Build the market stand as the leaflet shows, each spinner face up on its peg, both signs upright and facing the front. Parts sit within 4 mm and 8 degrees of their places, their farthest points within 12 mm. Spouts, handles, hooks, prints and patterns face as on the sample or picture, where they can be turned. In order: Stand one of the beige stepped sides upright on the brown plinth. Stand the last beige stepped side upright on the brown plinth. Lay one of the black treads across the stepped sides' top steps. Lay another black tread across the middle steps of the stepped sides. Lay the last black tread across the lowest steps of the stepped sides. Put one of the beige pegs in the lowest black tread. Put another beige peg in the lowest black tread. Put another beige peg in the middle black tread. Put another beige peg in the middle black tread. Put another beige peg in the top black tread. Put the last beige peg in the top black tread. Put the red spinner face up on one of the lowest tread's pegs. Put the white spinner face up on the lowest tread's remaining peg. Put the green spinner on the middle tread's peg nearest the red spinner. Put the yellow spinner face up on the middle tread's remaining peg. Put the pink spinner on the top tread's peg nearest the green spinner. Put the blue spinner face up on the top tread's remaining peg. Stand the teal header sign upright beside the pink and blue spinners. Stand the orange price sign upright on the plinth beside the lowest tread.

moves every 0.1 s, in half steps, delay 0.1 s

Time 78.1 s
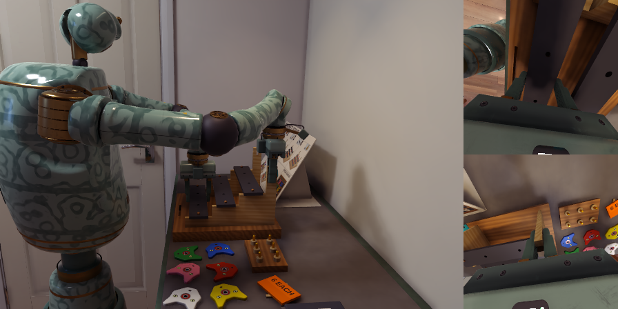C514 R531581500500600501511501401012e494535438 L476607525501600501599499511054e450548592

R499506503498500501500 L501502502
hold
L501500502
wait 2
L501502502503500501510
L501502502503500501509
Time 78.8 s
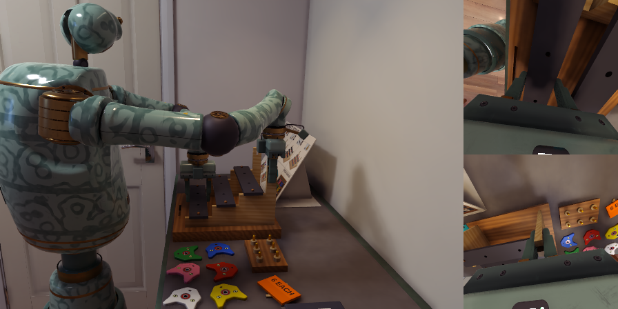C514 R531581500500600500511500401012e494535438 L476607525501600501599499511054e450548592

hold
hold
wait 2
R498502501500500500520
R498500501
R500498500
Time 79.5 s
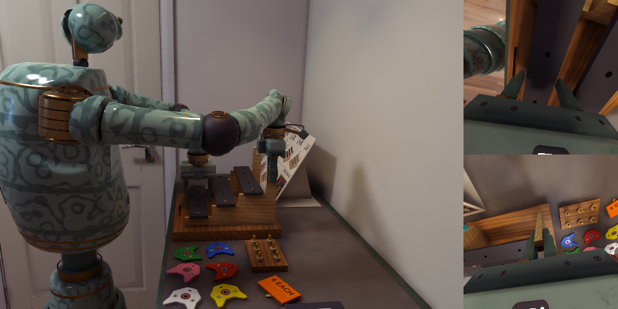C514 R531581500500600500511500401023e494535438 L476607525501600502599499511063e451547592

hold
hold
hold
hold
hold
R497486499500500500492 L499484498
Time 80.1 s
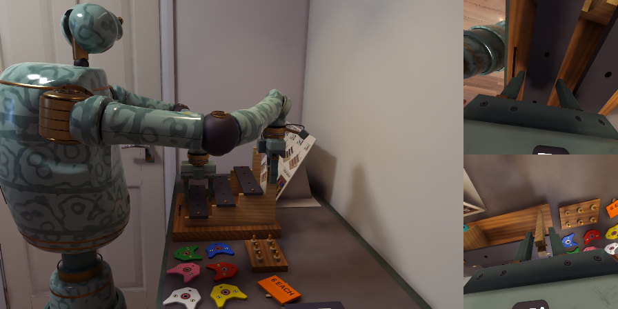C514 R531581500500600500511500401032e494534438 L476607526501600502599499511063e451547592

R497468499 L499468498
R500444500 L500444500
R498428497 L498424501
R488432477 L498400501
R475452452 L498384501e507418503
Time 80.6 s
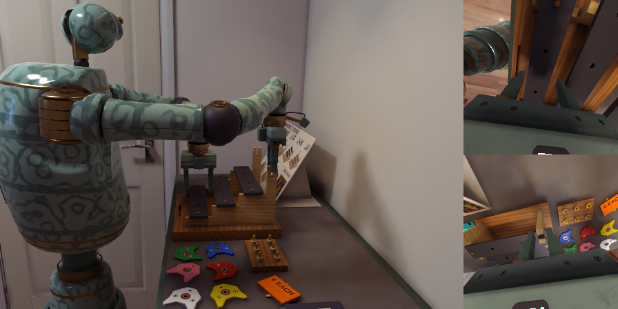C514 R531570500500600500511500401024e495528438 L476596525501600502599499511063e452539593

R462494425 L501378502
R454532408 L503380508
R456560415 L513398532
R465570433e481552425 L525420558498498501500
R476578458e484560456 L537454588
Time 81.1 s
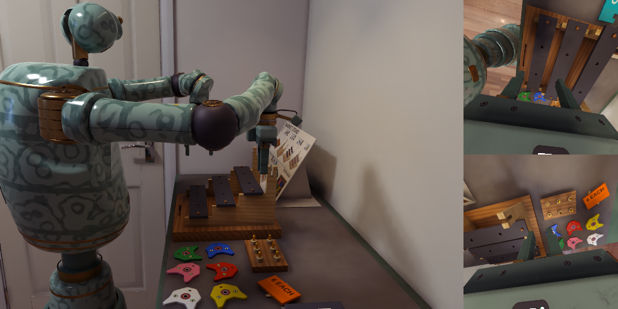C514 R522571481500600501511501401024e492528416 L477566528501600502599499511063e451517595

R486584478 L544480607
R494588490 L546494615
R495586496 L546500615502498499500
R497582499 L546502615
R497576499 L547502617502498499500e475522525
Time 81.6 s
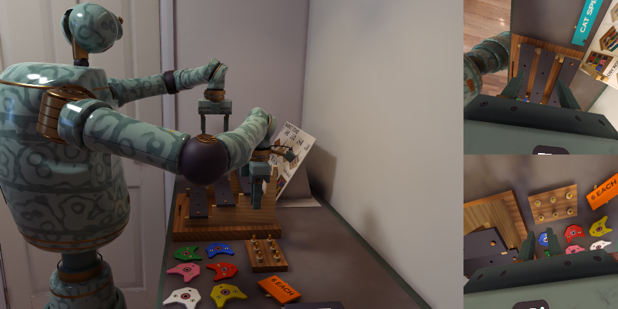C514 R518593475500600500511500401024e489543409 L489559555501600500599499513063e440517608

R498558501 L547502617500498500500e481524519
R500538500 L547502617e489520512
R500518500 L547502617502498499500e498516504
R499506498 L548500614
L546508610502498499500
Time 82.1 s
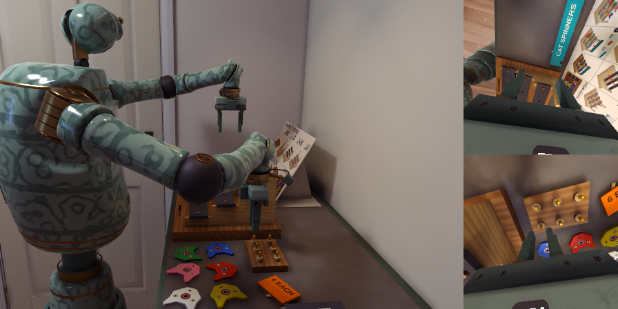C514 R518607475499600500511500401024e487551410 L501559586500600500599500514063e436522612

L543520603
L534538580
L522556554
L512572530
L506582513502498499500
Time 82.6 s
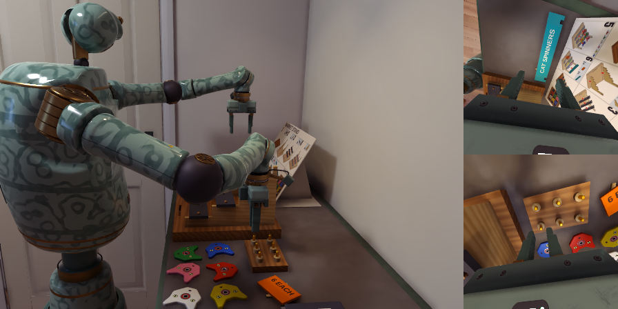C514 R518607475500600500511500401024e486551410 L511566609500600499599500515063e440527609

L502586503
L500580500
L500560500502500499500
L499538498
L499518498
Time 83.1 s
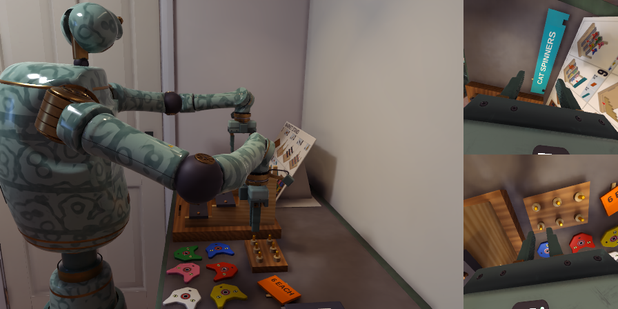C514 R518607475500600500511500401024e486551410 L512587612500600500599500516063e440538608

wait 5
L499498498
hold
L497498499
hold
hold
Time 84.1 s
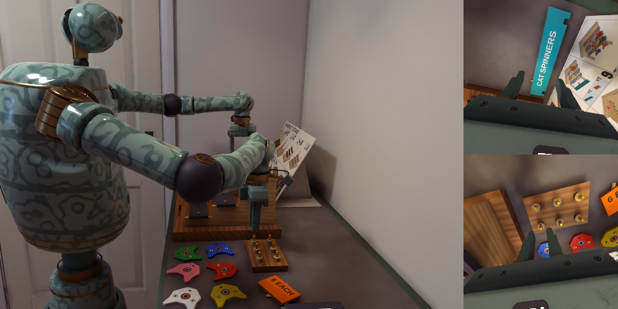C514 R518607475500600500511500401024e486551410 L512589611501600500599499516063e439539608

R500508500
R500518500
R497528499
R497532499499500498500
R499530498
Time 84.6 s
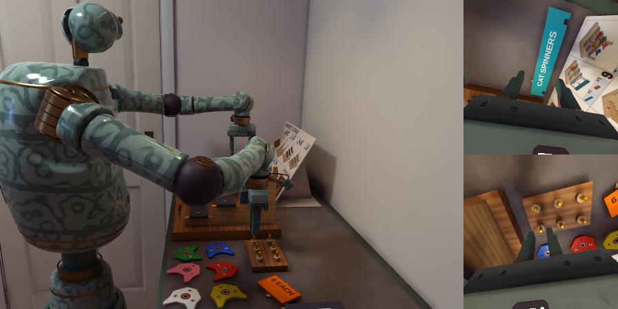C514 R518610475500600500511500401024e486553410 L512589611500600500599499516063e439539609

R500522500
R498512501
hold
hold
hold
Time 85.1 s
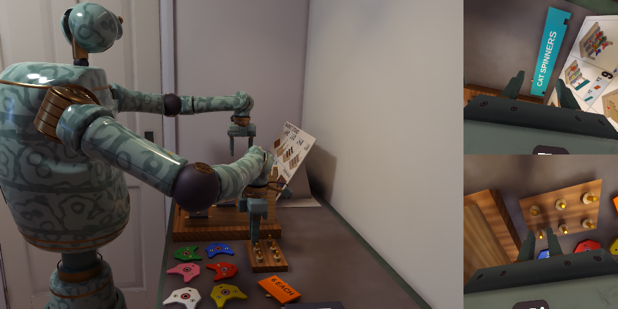C514 R518616475500600500511500401024e485555411 L512589611501600500599499516063e439539608

R499500498500500500476
hold
hold
R500498500
R500492500
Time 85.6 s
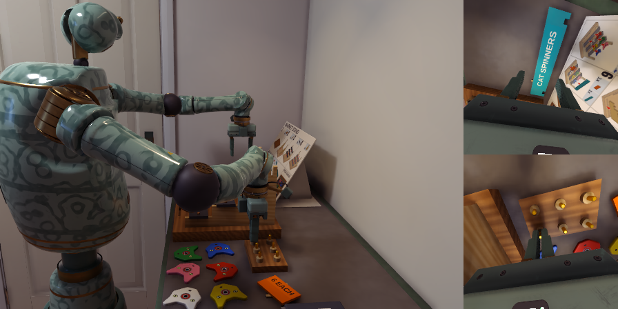C514 R518616475500600500511500401005e485555411 L512589611501600500599499516063e439539608

R500478500
R500458500
R500440500
R497418502
R496398505498498501500
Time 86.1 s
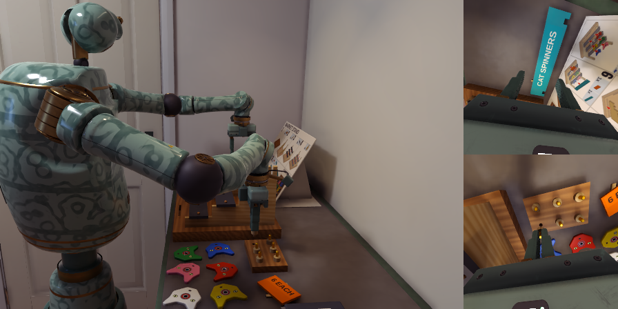C514 R518606475500600500511500401005e486551410 L512589611500600500599499516063e439539608

R486394518498490501500
R468408544500480500500e520452528
R448438568500468500500e519472549
R435468588501458502500e518486567
R428488600501452502500e515500583 L500498500
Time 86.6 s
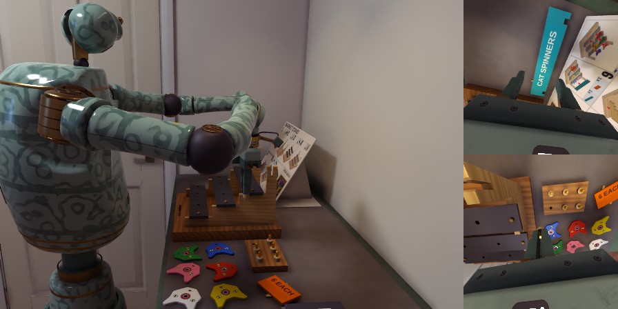C514 R510584486501600499529499404005e491538415 L512589611500600501599499516063e439539609

R423498603501450502500e511508592
R423500603500448500500e504510597
R424500605500448500500e497510601
R424498605503450501500e490510603
R423500603503450501500e482512606
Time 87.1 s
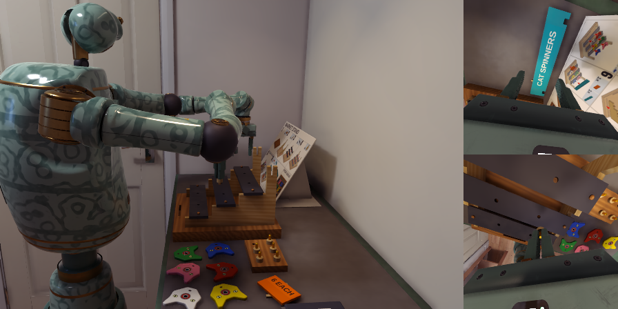C514 R491583514500600499569499428005e494539440 L512589611500600500599499516063e439539608

R428508595502454499500e473518600
R437524584502460499500e467530587
R452542563503470501500e467544564
R470560538501480502500
R486560518500490500500
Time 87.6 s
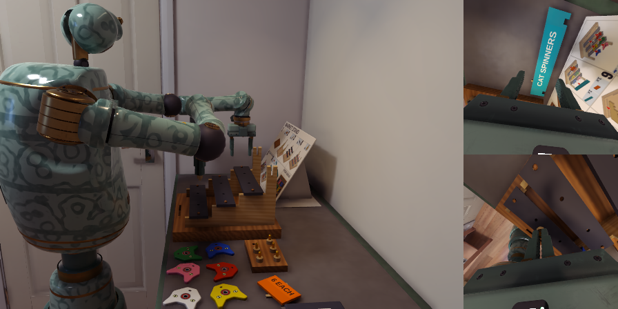C514 R475589536500600500590500457005e487545464 L512589611501600500599499516063e439539608

R495548508502496499500
R498528501
R499512498
hold
hold
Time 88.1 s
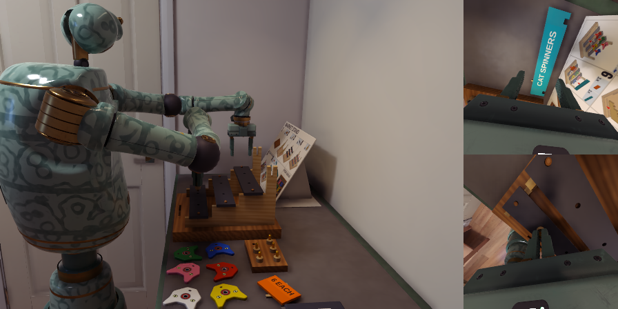C514 R473598537500600500592500460005e483553466 L512589611501600500599499516063e439539609

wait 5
R502504499
R501508497
R499510498
R500510500
R500516500
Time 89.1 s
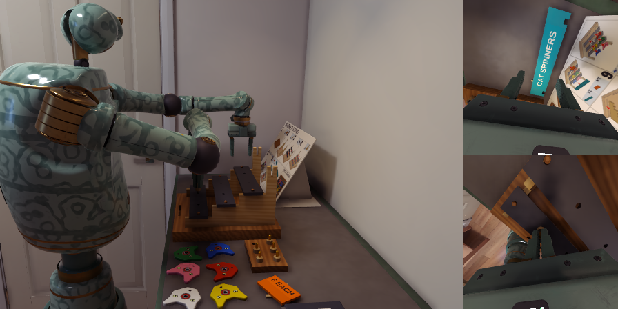C514 R474600537500600500592500460005e483554465 L512589611500600500599499516063e439539609

R499520498
R499528498
R501526497
R501524497
R501522497e492520498
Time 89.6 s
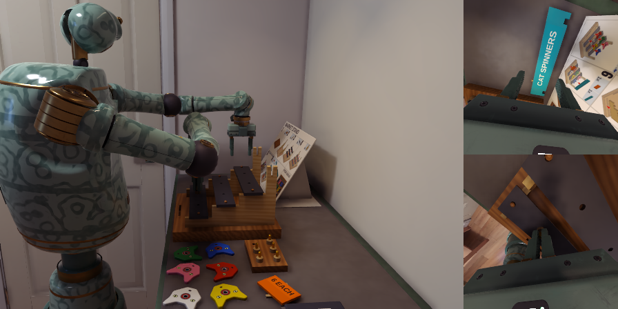C514 R473602537500600501592500460005e482556465 L512589611501600501599499516063e439539608

R501514497
R500504500
R500502500
hold
hold
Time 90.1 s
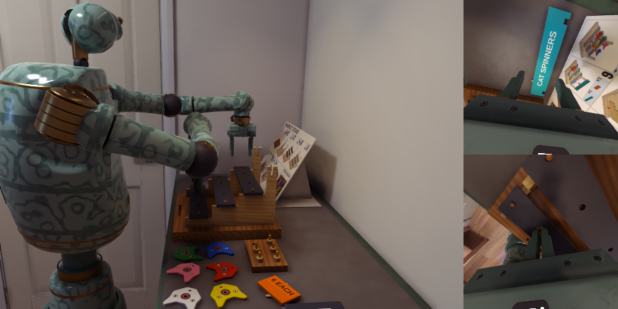C514 R473602537500600500592500460005e482556465 L512589611501600500599499516063e439539608

hold
R500500500
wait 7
R500500500500500500518
hold
hold
hold
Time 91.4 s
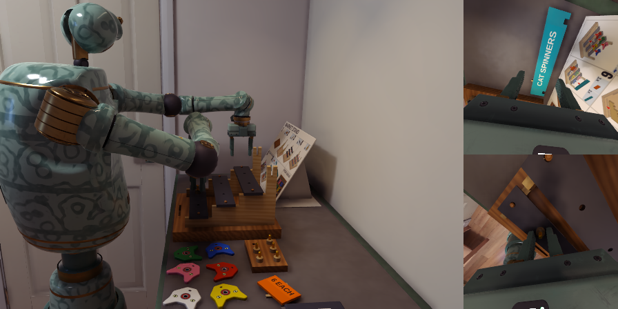C514 R474603537500600500592500460023e482556465 L512589611501600500599499516063e439539608

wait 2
R499484498
R499468498
R502444499
R506424494500504500500
R519414478500512500500
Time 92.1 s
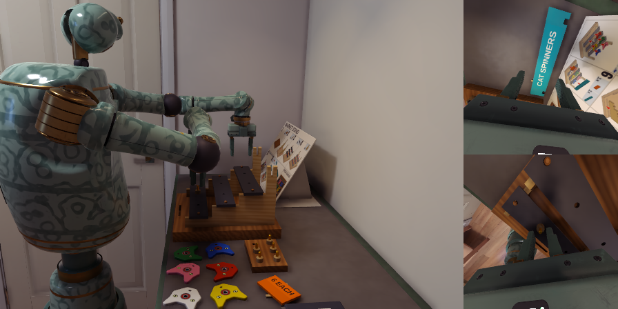C514 R474596537500600500592500460023e484551466 L512589611501600500599499516063e439539608

R535420459500520500500e530438465
R558446435498530501500e532458438
R575472417498540501500e530474417
R584490409500546500500e525484409
R585496406500546500500e517490407
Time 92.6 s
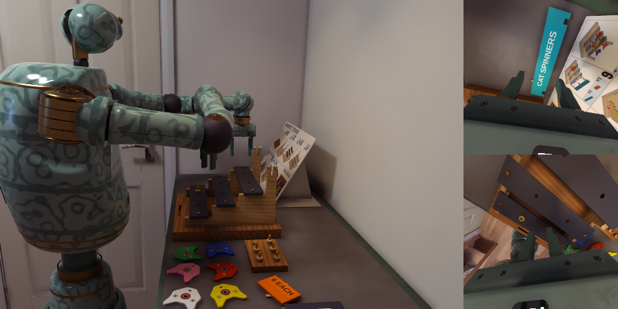C514 R485580524500600500581500441023e492538453 L512589611500600500599499516063e439539608

R585500406497546499500e510492411
R583500407497546499500e504494417
R583500407500546500500
R585500406500546500500
R585502406499546498500
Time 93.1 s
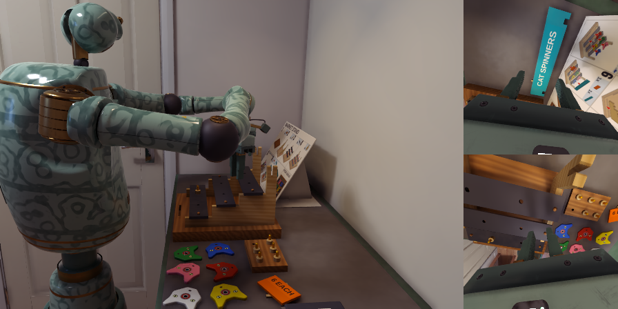C514 R508579500500600500549500413023e494536429 L512589611501600500599499516063e439539608

R580508409499544498500
R565524426499536498500e491516459
R549544446500526500500e491532475
R531564466500516500500e490542488
R516576480499510498500e490546495
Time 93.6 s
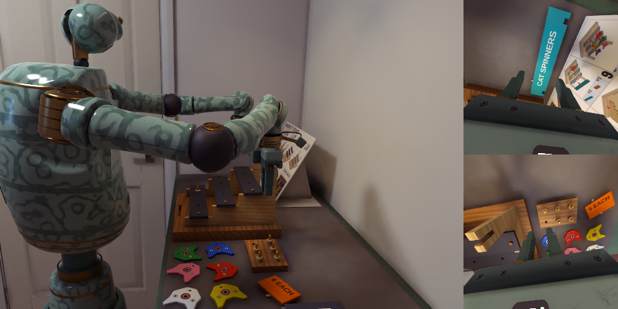C514 R527585479500600500515500401023e492538416 L512589611501600500599499516063e439539609

R506582491
R499578498
R498560501
R498540501
R498518501500500500500
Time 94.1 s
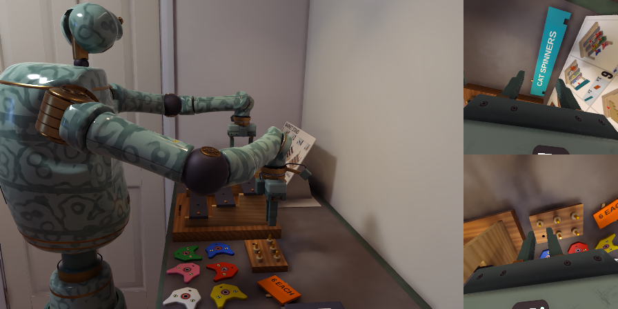C514 R529604476500600500511499401023e489550416 L512589611500600500599499516063e439539608

R498504501
hold
hold
hold
R499508498
R500520500
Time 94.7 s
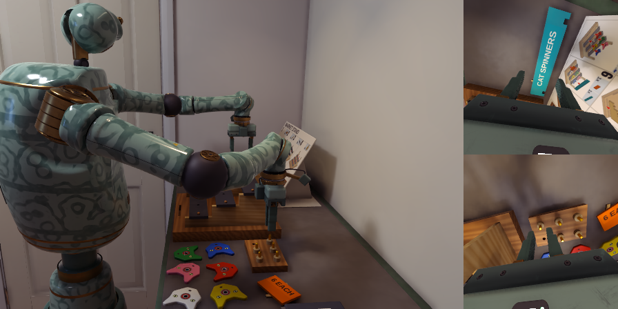C514 R529607476500600500511500401023e489551416 L512589611501600500599499516063e439539608

R498530501
R498532501
R499528498
R499522498
R500512500
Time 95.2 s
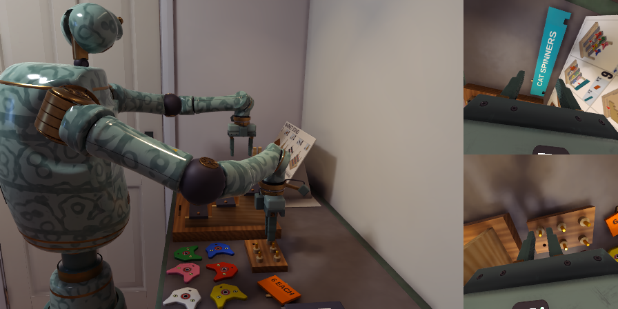C514 R529614476500600499511499401023e487555417 L512589611500600500599499516063e439539608

hold
hold
hold
R497498499500500500476
hold
hold
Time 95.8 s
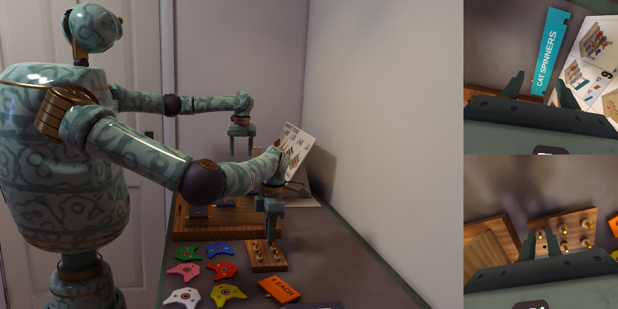C514 R529615476500600500511500401007e487555417 L512589611501600500599499516063e439539608

R500500500
R500492500
R500476500
R500456500
R500436500
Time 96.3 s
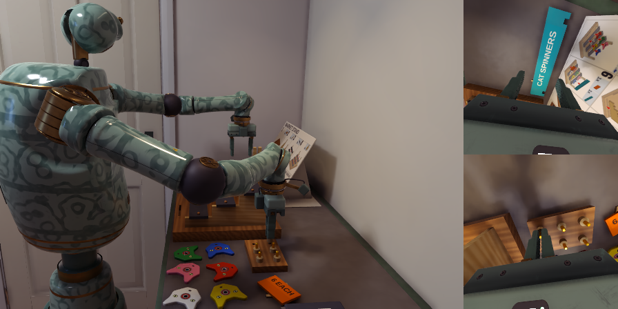C514 R529612476500600500511500401005e488554417 L512589611500600500599499516063e439539608

R499412498
R499390498
R489382505500496500500
R475384516500486500500
R450406534498472501500
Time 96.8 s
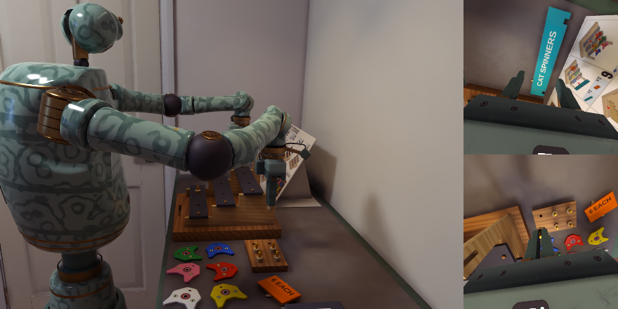C514 R528587477501600500513500401005e491541415 L512589611500600500599499516063e439539608

R422442552499456503500e508472521
R400472566499444503500e508494531
R390490574501438502500e508502542
R389498575500436500500e508506554
R386500574501436502500e507508564
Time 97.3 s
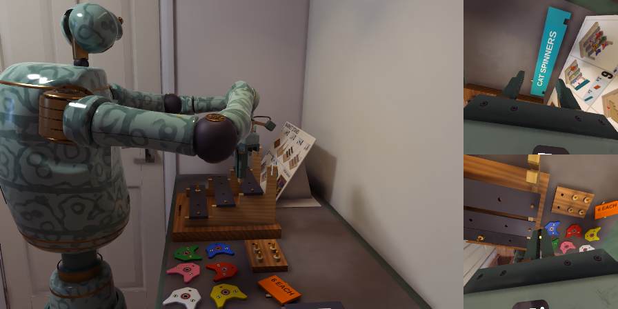C514 R505575492501600500555499417005e493534421 L512589611500600500599499516063e439539608

R388506573501438502500e504512571
R396514571501442502500e499520577
R411530558501452502500e493536568
R437552539501466502500e488554548
R464570522500480500500e485566526
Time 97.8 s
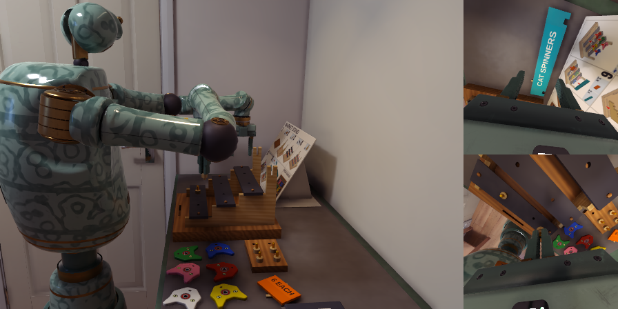C514 R480580510500600500589500454005e494538439 L512589611501600500599499516063e439539608

R483580511500490500500e481572507
R492574503e480566498
R497554499
R499532498
hold
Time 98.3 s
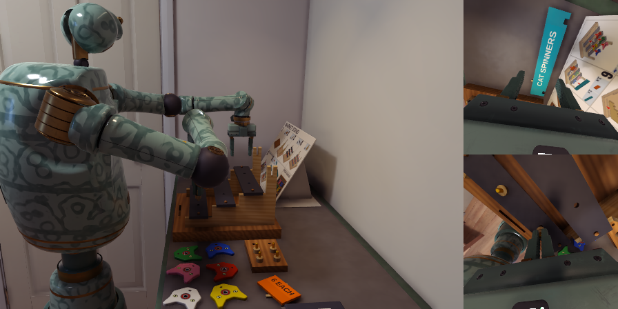C514 R476598512500600500592500460005e489554442 L512589611501600500599499516063e439539608

R500502500
hold
hold
R499504498
R499508498
R499510498
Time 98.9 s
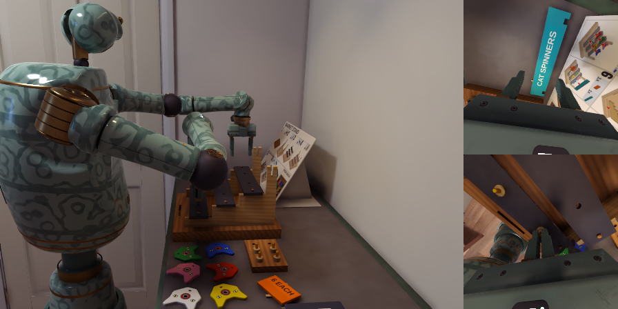C514 R476599512500600500592500460005e489556441 L512589611501600500599499516063e439539608

R500510500
R500516500
R499522498
R499532498
R500530500
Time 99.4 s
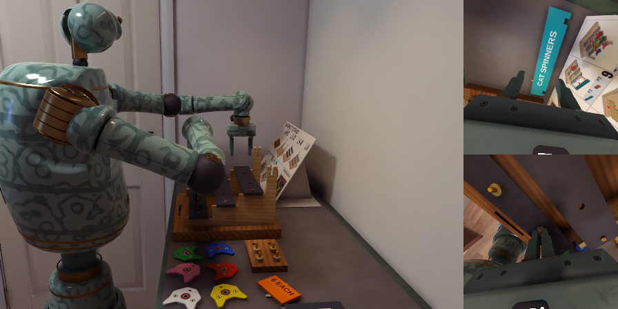C514 R476602512500600500592500460006e488558441 L512589611501600500599499516063e439539608

hold
hold
R500514500
R500506500e497508499
R500504500e496508500
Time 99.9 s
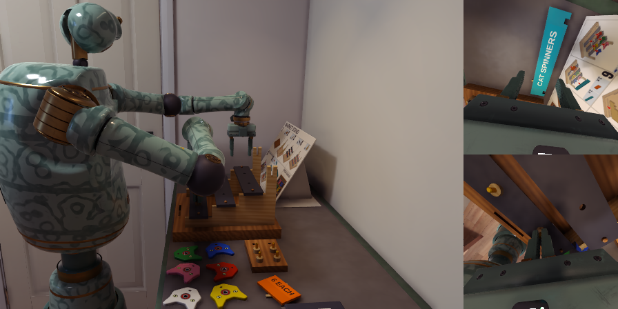C514 R476603512500600500592500460005e487559441 L512589611501600500599499516063e439539608

hold
hold
hold
R500500500
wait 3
R500500500500500500518
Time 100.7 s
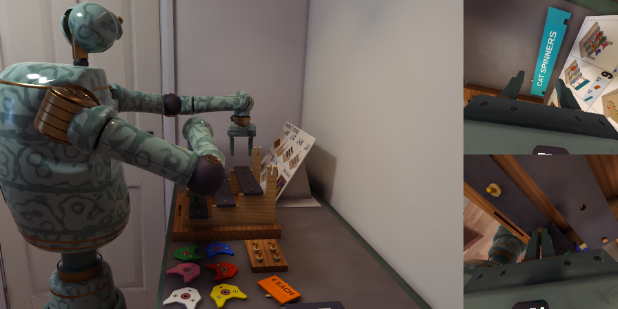C514 R476603512500600500592500460005e487559441 L512589611501600500599499516063e439539608

hold
hold
hold
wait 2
R500486500
R501468497500502500500
